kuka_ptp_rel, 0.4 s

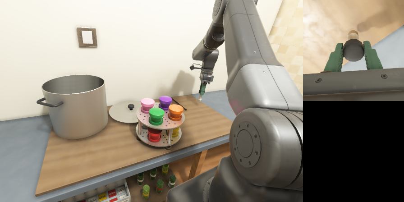R joints 32 63 50 0 66 -85, 599 -412 116, 0 0 -100, 80 -60 0, 34. Torso joints 515. Base. Camera 9 272 451, 78 -43 -45, -46 -89 7

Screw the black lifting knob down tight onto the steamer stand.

PTP_REL {A1 -5.14, A2 -11.19, A3 15.83, A4 0.00, A5 -4.43, A6 -9.11}
GRIP(21.2)
